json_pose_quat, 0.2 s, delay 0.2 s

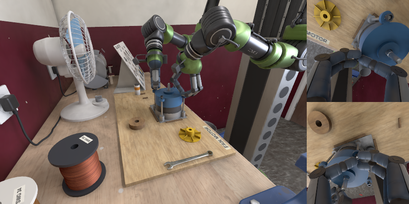R 544 41 112, 1 3 -100, -31 -95 -3, 0, tips 0 -10 129, 12 8 132, -12 5 129. L 469 135 110, 4 -8 -100, 41 -91 9, 0, tips 0 10 128, 12 -2 129, -12 -9 131. Base. Camera 721 562 322, -27 -86 -44, -95 32 -3
{"right": {"position": [0.544, 0.041, 0.112], "rotation": [0.016, -0.987, 0.157, -0.001], "gripper": 0.000, "thumb": [0.000, -0.010, 0.129], "index": [0.012, 0.008, 0.132], "middle": [-0.012, 0.005, 0.129]}, "left": {"position": [0.469, 0.135, 0.110], "rotation": [0.045, 0.977, 0.208, 0.011], "gripper": 0.000, "thumb": [0.000, 0.010, 0.128], "index": [0.012, -0.002, 0.129], "middle": [-0.012, -0.009, 0.131]}, "base": [0.000, 0.000, 0.000]}

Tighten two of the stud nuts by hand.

{"right": {"position": [0.544, 0.041, 0.110], "rotation": [0.020, -0.984, 0.179, -0.006], "gripper": 0.001, "thumb": [0.000, -0.011, 0.129], "index": [0.012, 0.010, 0.132], "middle": [-0.012, 0.007, 0.129]}, "left": {"position": [0.470, 0.135, 0.109], "rotation": [0.048, 0.983, 0.179, 0.007], "thumb": [0.000, 0.012, 0.128], "index": [0.012, -0.003, 0.129], "middle": [-0.012, -0.010, 0.130]}}
